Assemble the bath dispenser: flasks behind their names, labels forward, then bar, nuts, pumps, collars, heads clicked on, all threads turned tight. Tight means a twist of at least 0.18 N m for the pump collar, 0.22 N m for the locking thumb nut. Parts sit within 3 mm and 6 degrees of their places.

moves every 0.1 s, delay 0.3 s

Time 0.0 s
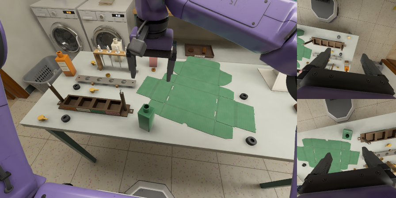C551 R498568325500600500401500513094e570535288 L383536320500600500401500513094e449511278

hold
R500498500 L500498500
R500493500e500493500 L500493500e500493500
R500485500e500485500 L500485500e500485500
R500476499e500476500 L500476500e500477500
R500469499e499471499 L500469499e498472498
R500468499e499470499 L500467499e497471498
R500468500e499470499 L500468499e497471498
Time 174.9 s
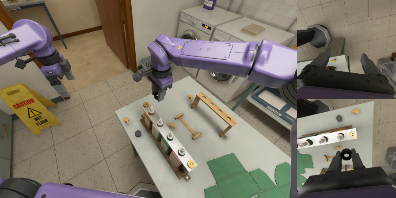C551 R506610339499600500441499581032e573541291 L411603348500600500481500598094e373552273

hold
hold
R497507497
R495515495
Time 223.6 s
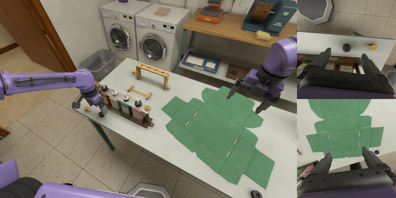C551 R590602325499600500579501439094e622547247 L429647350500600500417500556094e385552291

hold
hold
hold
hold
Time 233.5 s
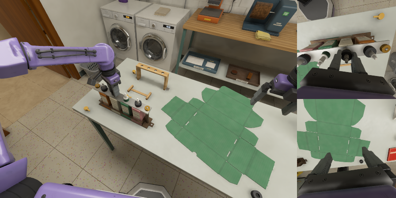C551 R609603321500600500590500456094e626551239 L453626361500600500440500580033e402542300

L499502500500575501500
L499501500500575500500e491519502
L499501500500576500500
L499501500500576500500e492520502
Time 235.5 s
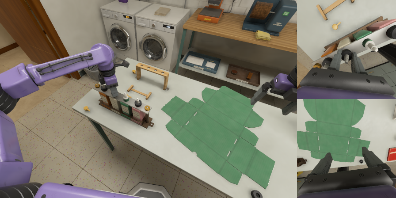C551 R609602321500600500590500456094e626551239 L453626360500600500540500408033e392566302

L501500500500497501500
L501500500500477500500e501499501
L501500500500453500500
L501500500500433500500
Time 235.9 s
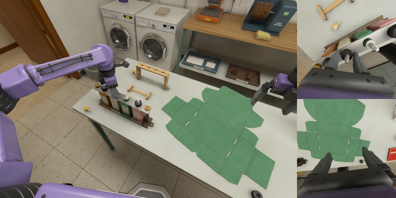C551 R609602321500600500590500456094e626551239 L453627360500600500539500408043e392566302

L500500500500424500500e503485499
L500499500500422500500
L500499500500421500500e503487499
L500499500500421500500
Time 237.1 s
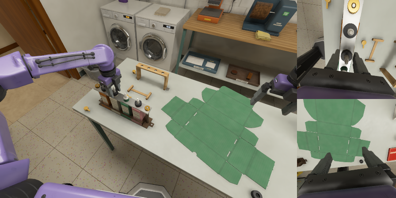C551 R609603321500600500590500456094e626551239 L453627360500600500543500591043e396554302

L500499500500421500500
L500500500500421500500e514479497
L499500500500422500500
L499500500500422500500e517479497
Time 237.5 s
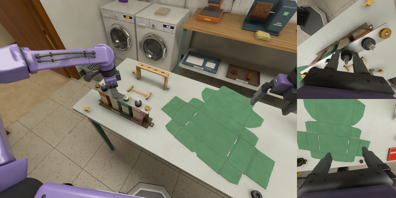C551 R609603321500600500590500456094e626551239 L453627360500600500456500590043e399547301

L500499499500422500500
L500499499500421500500e522477496
L500499499500421500500
L500500500500421500500e527479496
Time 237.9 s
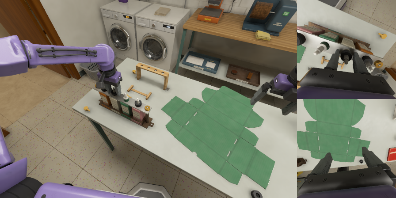C551 R609602321500600500590500456094e626551239 L453627360500600500402500522043e404540300

L500500500500422500500
L500500501500422500500e531481495
L500499500500422500500
L500499500500421500500e534484494
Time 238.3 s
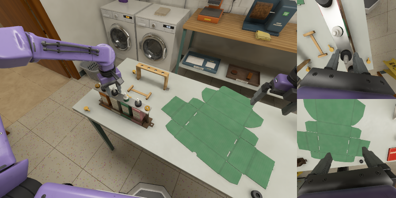C551 R609603321500600500590500456094e626551239 L453627360500600500422500437043e412532298

L500499500500421500500
L500500500500421501500
L499500500500425501500e556488492
L500500500501444500500e550492492
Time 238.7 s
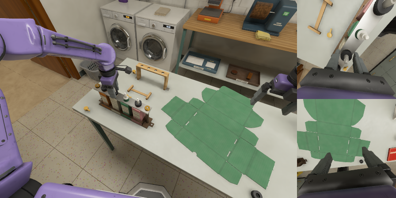C551 R609603321500600500590500456094e626551239 L453627360500600500489500401043e423526297

L500499501501469500460
L500499500501488500460
L499499500500498500468
hold
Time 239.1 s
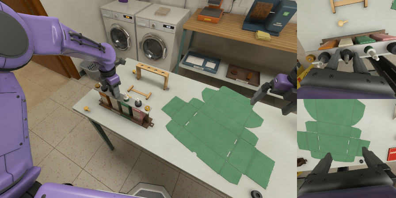C551 R609603321500600500590500456094e626551239 L453627360500600500571500430043e439522294

L499500500500503500500
L500500500500522500500e500500501
L500500500500545500500
L500500500500565500500
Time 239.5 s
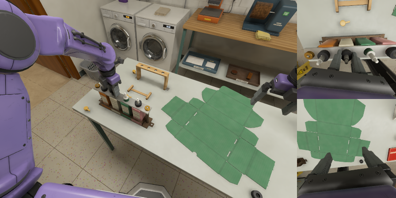C551 R609602321500600500590500456094e626551239 L453627360500600500574500433032e442522294

L500501500500573500500
L499501500500576500500e465506505
L499500500500576500500
L500500500500576500500
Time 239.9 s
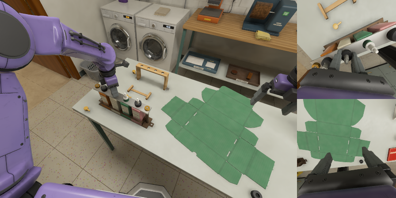C551 R609603321500600500590500456094e626551239 L453627360500600500544500410032e439522294

L500500500500576500500e464513506
L500500500500576500500
L499500500500576500500
L499500500500576500500e466519506
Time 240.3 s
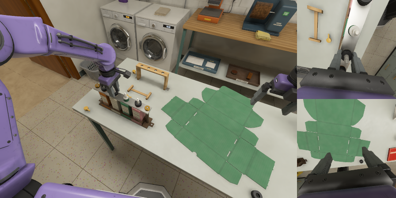C551 R609603321500600500590500456094e626551239 L453627360500600500460500408032e428524296

L499500500499576500500
L500500500499576500500
L499500500499576500500e473523505
L500500499500576500500
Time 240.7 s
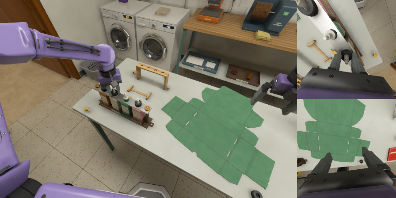C551 R609602321500600500590500456094e626551239 L453627360500600500404500472032e417529298

L499500499500576500500
L500500499500576500500e480523504
L499500500500576501500
L500500500500576501500e483524504
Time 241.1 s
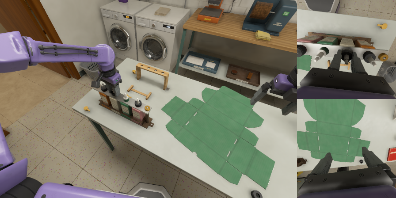C551 R609603321500600500590500456094e626551239 L453627360500600500423500563032e408536299

L499500500500576500500
L500500500500576500500
L499500500500576500500e488521502
L500500500500576500500
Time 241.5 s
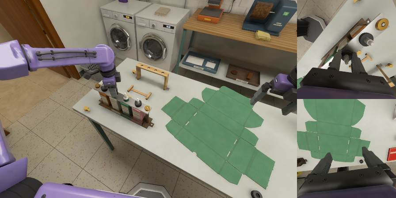C551 R609603321500600500590500456094e626551239 L453627360500600500488500599032e402544300

L500500500500576500500
L500500500500576500500
L499500500500576500500e493519502
L499500500500577500500
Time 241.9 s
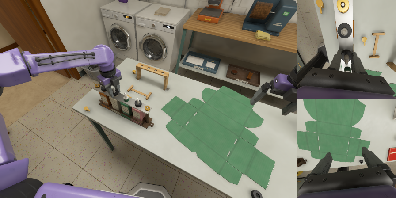C551 R609603321500600500590500456094e626551239 L453627360500600500575500566032e397551301

L499500500500577501500
L500500500500577501500e495520502
L500500500500573501500
L499500500500554500500
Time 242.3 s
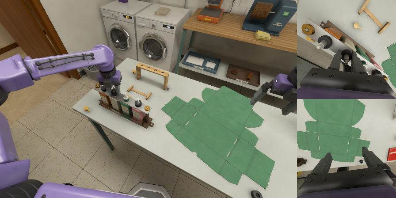C551 R609603321500600500590500456094e626551239 L453627360501600500599499485032e395557302

L499500500500531500500
hold
hold
hold
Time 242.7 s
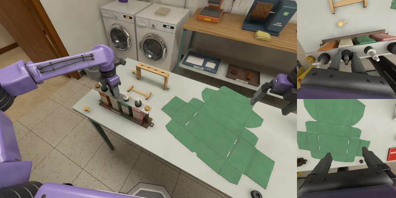C551 R609603321500600500590500456094e626551239 L453628360500600500562500422033e393562302

hold
L500500500500501500512
hold
hold
hold
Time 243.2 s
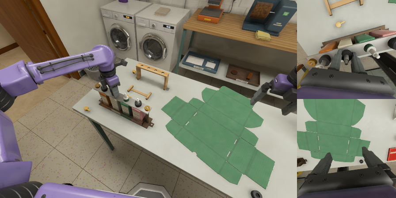C551 R609603321500600500590500456094e626551239 L453628360500600500558500419032e393563302

L500496500
L500487500
L500475500
L500463500e500488497
L500458499500500500540
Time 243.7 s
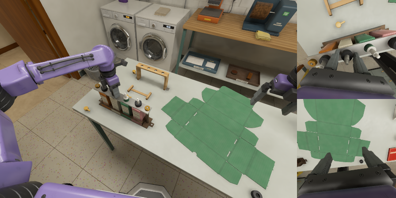C551 R609603321500600500590500456094e626551239 L453628360500600500558500418044e393563302

L500461499500500500540
L500472499500500501530
L500484500
hold
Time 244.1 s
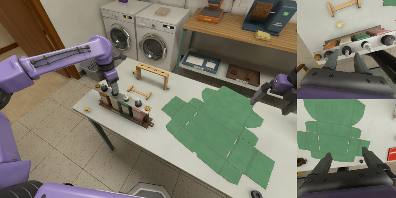C551 R609603321500600500590500456094e626551239 L453619360500600500558500418049e393559301

L499498501500500500500
hold
hold
hold
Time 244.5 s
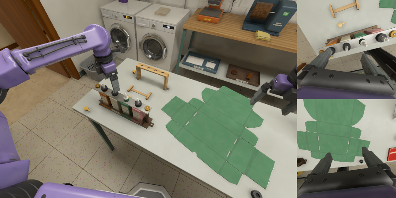C551 R609603321500600500590500456094e626551239 L453610360500600500557500418094e394556301

hold
B498500497
B491500485
B480501467
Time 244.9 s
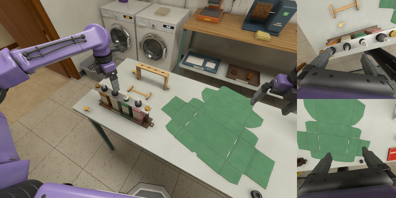C551 R609603321500600500590500456094e626551239 L453610360500600500557500418094e394556301

R501499496 L502498497 B469501448
R503498493 B461502437
L504497495 B457503431
B457503430
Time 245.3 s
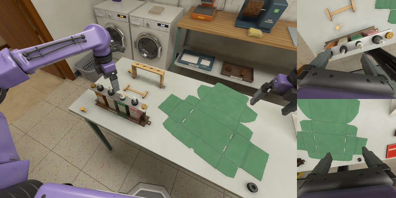C551 R609603321500600499590500456094e626551241 L453611360500600499558499418094e393556298

B461502437
B469502450
L497501502 B478501465
R498500503 L498501502 B490500484
